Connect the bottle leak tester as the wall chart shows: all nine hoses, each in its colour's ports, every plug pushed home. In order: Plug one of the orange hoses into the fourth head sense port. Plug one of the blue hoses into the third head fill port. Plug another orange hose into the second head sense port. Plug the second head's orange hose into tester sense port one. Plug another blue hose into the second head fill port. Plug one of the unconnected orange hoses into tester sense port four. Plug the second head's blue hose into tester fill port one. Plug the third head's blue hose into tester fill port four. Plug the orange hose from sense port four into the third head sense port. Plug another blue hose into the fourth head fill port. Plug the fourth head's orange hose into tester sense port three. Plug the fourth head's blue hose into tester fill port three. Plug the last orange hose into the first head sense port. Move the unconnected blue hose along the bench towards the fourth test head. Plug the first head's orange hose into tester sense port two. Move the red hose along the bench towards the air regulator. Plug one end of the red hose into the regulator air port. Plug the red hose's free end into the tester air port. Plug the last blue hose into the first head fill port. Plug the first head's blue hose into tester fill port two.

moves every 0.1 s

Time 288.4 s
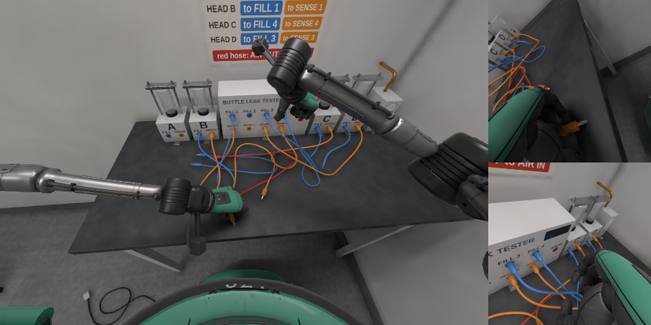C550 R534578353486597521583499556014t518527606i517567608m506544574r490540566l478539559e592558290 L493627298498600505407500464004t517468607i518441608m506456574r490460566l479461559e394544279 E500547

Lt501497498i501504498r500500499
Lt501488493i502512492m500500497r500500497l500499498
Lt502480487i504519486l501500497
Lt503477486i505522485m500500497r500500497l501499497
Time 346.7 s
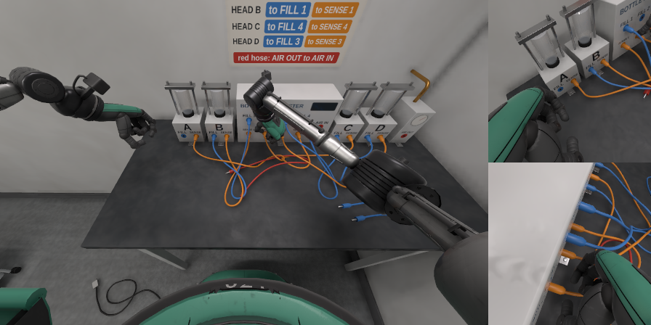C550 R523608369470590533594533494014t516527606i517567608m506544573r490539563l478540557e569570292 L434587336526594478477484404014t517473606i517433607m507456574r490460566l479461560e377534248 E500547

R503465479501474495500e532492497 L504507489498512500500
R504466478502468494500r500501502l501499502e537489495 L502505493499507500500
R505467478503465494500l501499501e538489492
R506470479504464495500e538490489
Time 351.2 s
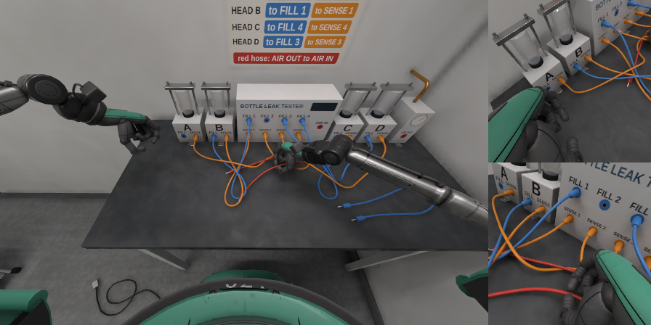C550 R531621340461591490475500597000t517534607i519553608m506543574r490540566l479539560e616568260 L435589333523594473466482408014t517473606i517433607m507456574r490460566l479461560e377534249 E500547

Ri501495499
Rt500504499
Rt500505499i500496498
Rt500502498i500498498
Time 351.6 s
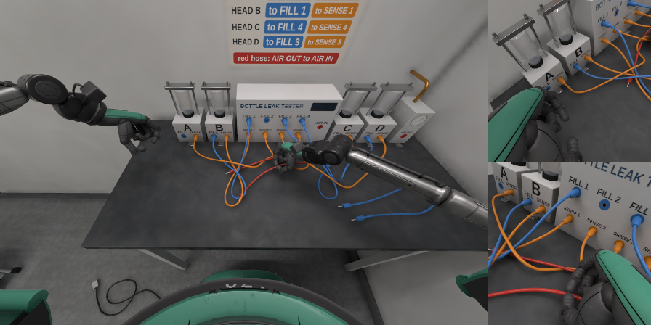C550 R531621340461591490475500597000t517536608i519551609m506543574r490540566l479539560e616568260 L435589333523594473466482408014t517473606i517433607m507456574r490460566l479461560e377534249 E500547

Rt501511494i502490493m500500499r500501499l500500499
Rt503520487i504482486m500500497r500500497l500500497
Rt504525482i506478480l501500497
Rm500500497r500500497
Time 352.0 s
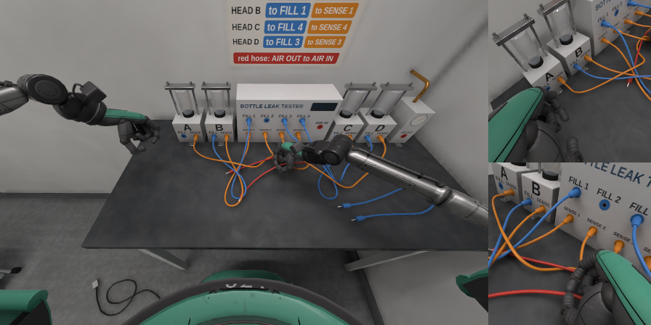C550 R531621340461591490475500597000t517536607i519550608m507543571r491540563l479539557e616568260 L435589333523594473466482408014t517473606i517433607m507456574r490460566l479461560e377534249 E500547

Rm500500497r500500497l501501498
Rt504525482m500500497l500500498
Rm500500497r500500497l500500498
Rl500500498
Rt503519487i504485487m499500500r499500500l500501500
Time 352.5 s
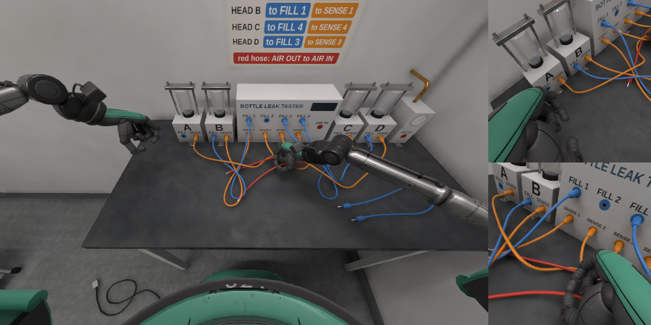C550 R531621340461591490475500597000t517537607i519550608m507543567r491540559l479539554e616568260 L435589333523594473466482408014t517473606i517433607m507456574r490460566l479461560e377534249 E500547

Rt501506495i501499496m500501503r499500504l500500503
Rt501497499i499510499m500500505
Rt500495500i498511500m500500503r500499503
Rt500494501i498510501m500500502r500500502l500500502
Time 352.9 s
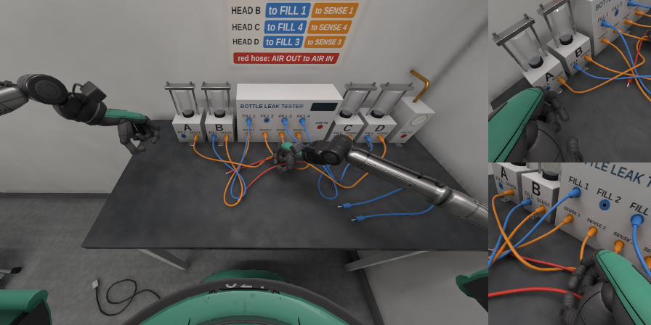C550 R531621340461591490475500597001t518535606i518559607m506544571r490539563l479539557e616568260 L435589333523594473466482408014t517473606i517433607m507456574r490460566l479461560e377534249 E500547

Rt500497500i500503500m500500502r500500502
Rm500500502l500500502
R500500500i500499500m500500502r500501502
R500502500
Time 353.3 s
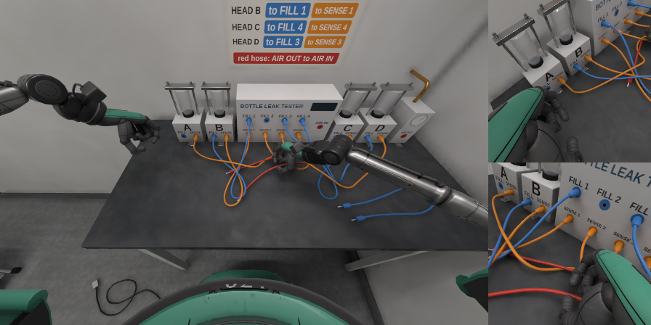C550 R531621340461591490475500597006t518532606i518562608m506544574r490540566l478539559e616568260 L435589333523594473466482408014t517473606i517433607m507456574r490460566l479461560e377534249 E500547

R500503500
hold
hold
hold
R500500498
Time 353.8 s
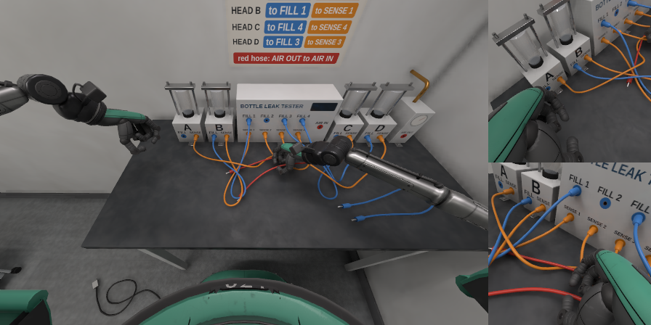C550 R531622340461591490475500597006t518532606i518562608m507544574r490540566l478539559e616569260 L435589333523594473466482408014t517473606i517433607m507456574r490460566l479461560e377534249 E500547

R500501497
R501502498
R501502499
R501502500
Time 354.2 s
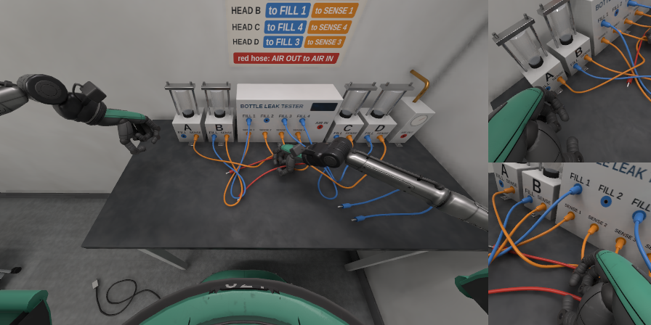C550 R531622339461591490475500597006t518532606i518562608m507544574r490540566l478539559e616569259 L435589333523594473466482408014t517473606i517433607m507456574r490460566l479461560e377534249 E500547

hold
hold
Rt500502500i500497500
Rt500504500i501495500
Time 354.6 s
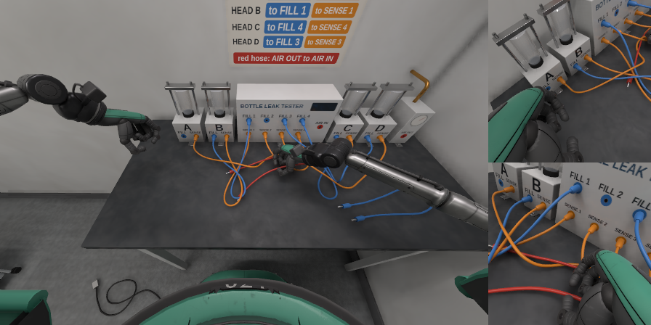C550 R531623339461591490475500597005t518532606i518562608m507544574r490540566l478539559e616569259 L435589333523594473466482408014t517473606i517433607m507456574r490460566l479461560e377534249 E500547

Ri501495500
Rt500503500i501495500
Ri500495500
Rt500502500i500495500
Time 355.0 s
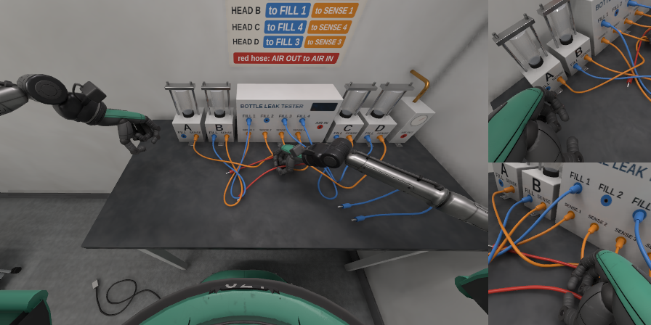C550 R531623339461591490475500597000t518536606i519555608m507544574r490540566l478539559e616569259 L435589333523594473466482408014t517473606i517433607m507456574r490460566l479461560e377534249 E500547

Rt500502500i501495499
Rt500503500i501495499
Rt500505499i501495498
Rt500502499
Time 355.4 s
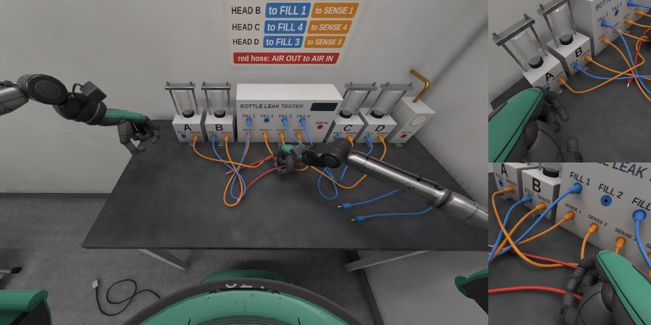C550 R531623339461591490475500597000t518537607i519552609m507544574r490540566l478539559e616569259 L435589333523594473466482408014t517473606i517433607m507456574r490460566l479461560e377534249 E500547

Rt500505497i501495497m500500499r500500499
Rt501509495i502491494m500500497r500500497l501500498
Rt501513493i502488492
Rm500500497r500500497l501501497
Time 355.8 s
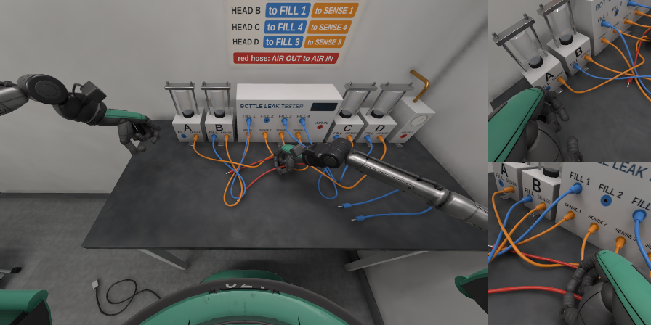C550 R531623339461591490475500597000t518537607i519551608m507544571r490540564l479539558e616569259 L435589333523594473466482408014t517473606i517433607m507456574r490460566l479461560e377534249 E500547

Rm500500497r500500497
Rm500500497r500500497l500500498
Rm500500497r500500497l500500498
Rm500500497l500500498
